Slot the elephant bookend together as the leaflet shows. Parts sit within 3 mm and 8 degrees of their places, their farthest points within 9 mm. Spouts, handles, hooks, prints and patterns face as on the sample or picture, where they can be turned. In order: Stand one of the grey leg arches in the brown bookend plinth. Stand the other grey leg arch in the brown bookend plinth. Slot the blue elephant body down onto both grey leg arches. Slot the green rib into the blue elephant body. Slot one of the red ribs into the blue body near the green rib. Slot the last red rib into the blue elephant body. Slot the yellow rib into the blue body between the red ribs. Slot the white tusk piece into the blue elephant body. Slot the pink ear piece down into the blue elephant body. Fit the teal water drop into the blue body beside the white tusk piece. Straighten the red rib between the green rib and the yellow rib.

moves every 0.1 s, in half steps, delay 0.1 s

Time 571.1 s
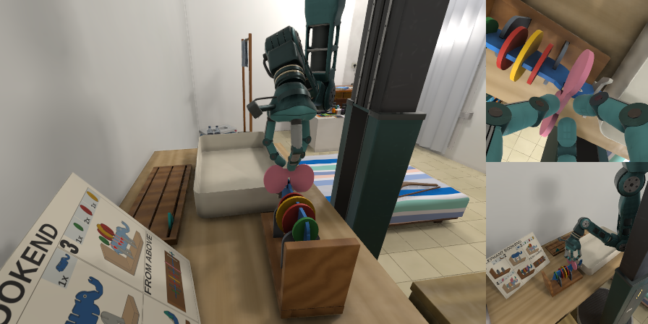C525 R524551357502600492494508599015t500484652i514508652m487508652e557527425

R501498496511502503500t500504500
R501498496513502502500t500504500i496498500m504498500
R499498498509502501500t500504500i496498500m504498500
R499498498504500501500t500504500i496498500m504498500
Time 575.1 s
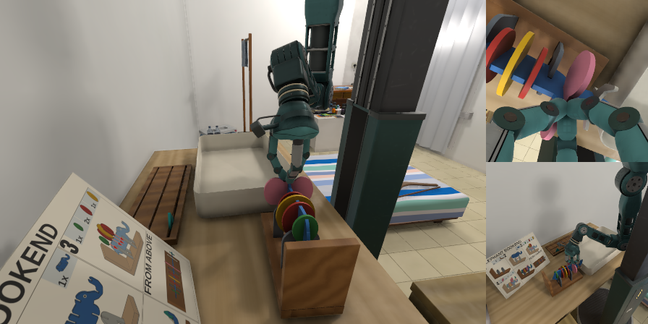C525 R524559356499600499495501600000t500492652i507504652m494504652e556527425

R499500496t500524484i471483477m529483477
hold
Rt500523485
hold
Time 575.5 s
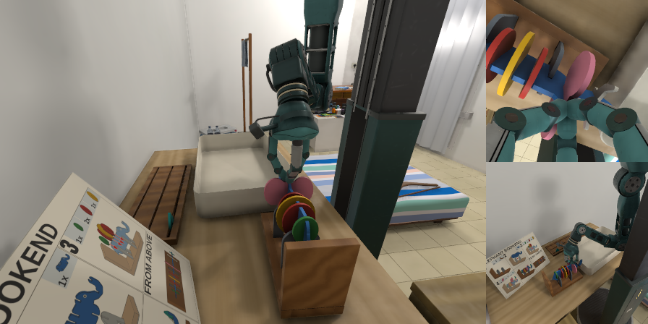C525 R524559356500600500495500600000t500494652i505503652m495503652e556527424

hold
R499488498t500519487i476486480m524486480
R496472499t500503495i492496492m508496492
R479460500502502501500t500486499i512507499m487507499
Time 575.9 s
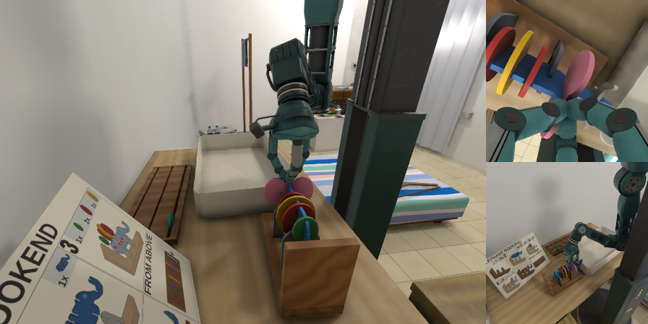C525 R524556356500600500495500600000t500493652i506503651m494503652e555527423

R459462502507508502500t500480500i520512501m480512501
R433486500511512503500t500481502
R414514499514514504500m488507502
R406532500514516506500i504503501
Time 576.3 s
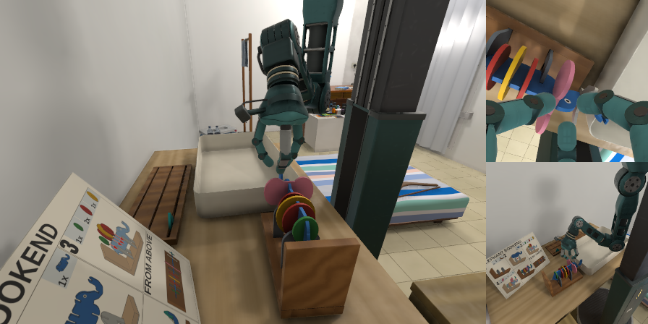C525 R513552356498600506501494600036t500474652i523513652m477513652e548528413

R406538500514516506500
R406540501514516506500
R406538501515516508500m501500500
R406538500515516508500i499500500
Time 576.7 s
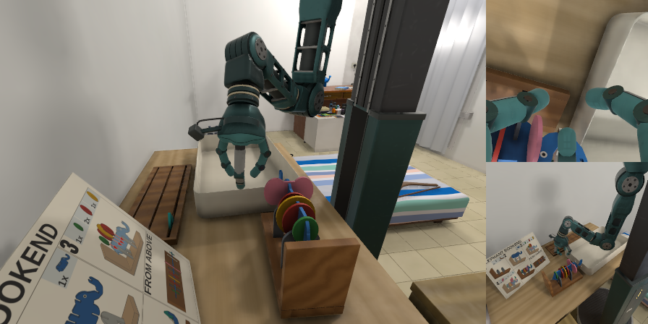C525 R490561357496598519515482597040t500472652i525514653m475514652e539526405

R408538499514516506500
R406540500512516507500t500501500i499499500
R406540500513516509500
R408538501513516509500
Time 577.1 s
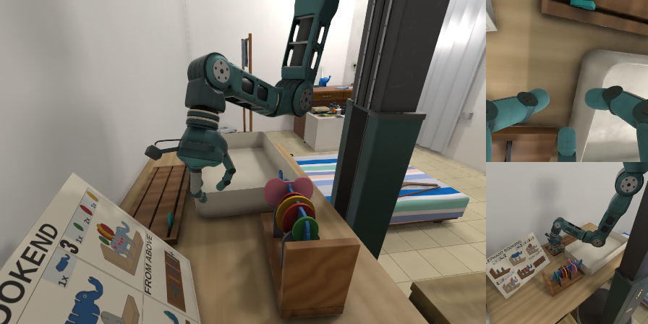C525 R473569357495596528526474593039t500472652i524514653m476514652e528523397

R410538500512516507500
R418536498512514507500
R430534498510512505500
R456532499506508505500
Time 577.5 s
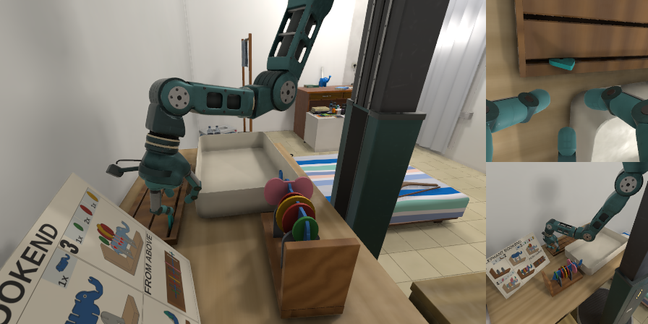C525 R454576357495592539537466586038t500473652i524514653m476514652e515516389

R479528500
R496516499
R500504500
hold
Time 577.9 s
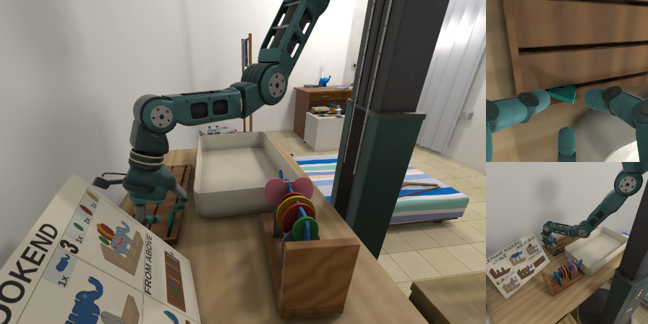C525 R450581357495591540540465585038t500473652i524514653m476514652e513514388

hold
R500512506502500499500t500502500i497498500m502499500
R498524513503498497500t500505500i495497500m504498500
R497532518
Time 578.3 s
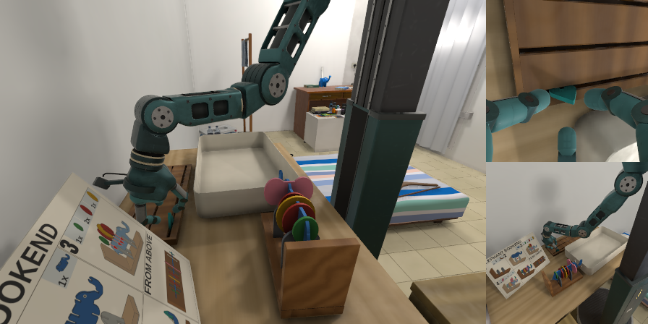C525 R450583358495591541540464585036t500474652i523513653m477514652e512514388

R499536517t500505500i495497500m504498500
R500532515t500505500i495497500m504498500
R499522511t500505500i495497500m504498500
R499512504t500505500i495497500m504498500
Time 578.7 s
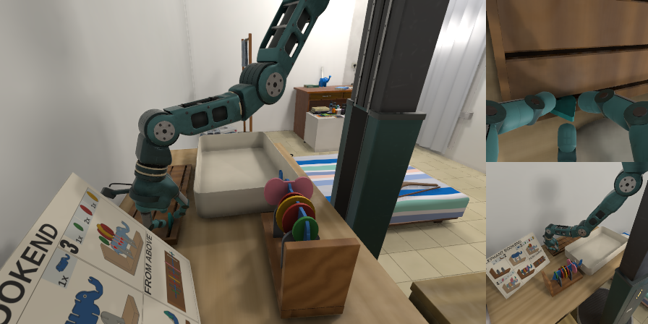C525 R449589362496591541539463585024t500480652i517510653m481511652e511514389

Rt500505500i495497500m504498500
Rt500505500i495497500m504498500
Rt500505500i495497500m504498500
Rt500505500i495497499m504498500
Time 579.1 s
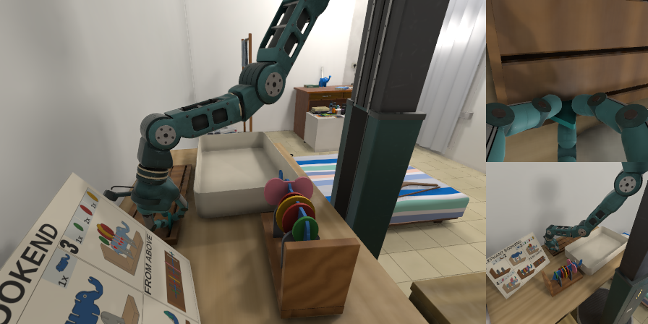C525 R449590362496591541539463585012t500486652i511507653m485509652e511514389

Rt500505500i495497499m504498500
Rt500505500i495497500m501500500
Rt500505500i499500500
Rt500504498i495497497m506496497
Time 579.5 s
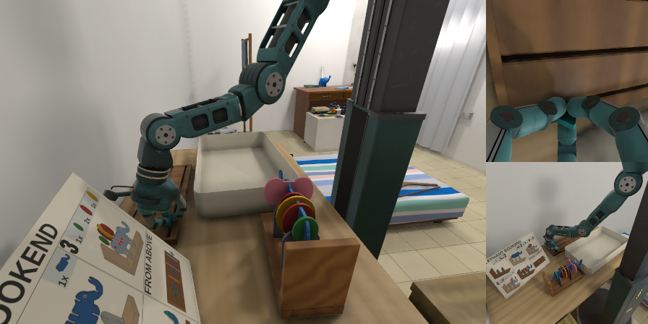C525 R449590362496591541539463585005t500491653i507504653m486508653e511514389

Rt500512493i484491489m518490490
Rt500519487i475486480m527484481
Rt500522485i473484477m530483478
hold
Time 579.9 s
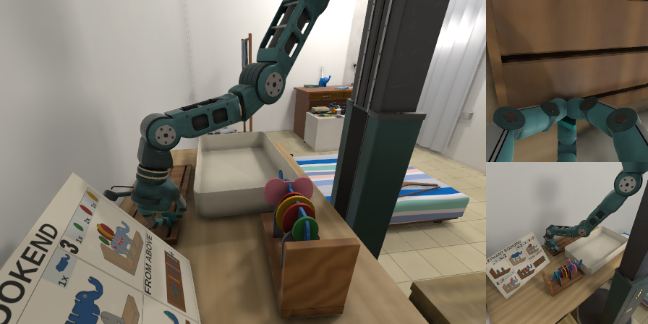C525 R449590362496591541539463585001t500493652i505503651m489507652e511514389

hold
R500492500
R500484500
R500476500
R500470500
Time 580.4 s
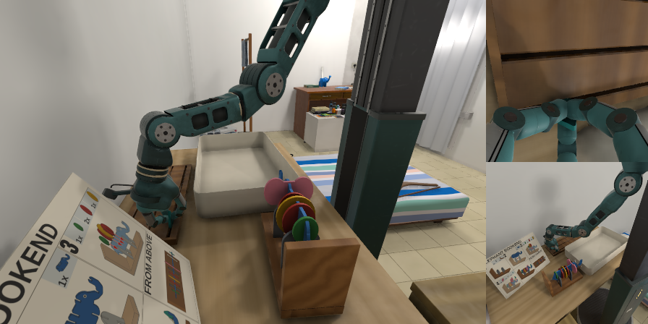C525 R449587362496591541539464585001t500494651i505503651m489507652e512514389

R500480500
hold
hold
hold
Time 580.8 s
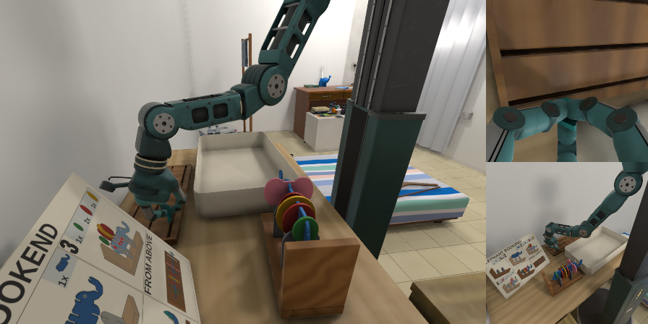C525 R449585362496591541539463585001t500494651i505503651m489507652e512515390

R500498500
R500488500e500488500
R500472500e500472500
R500460500e498460499
R500462500e498458501
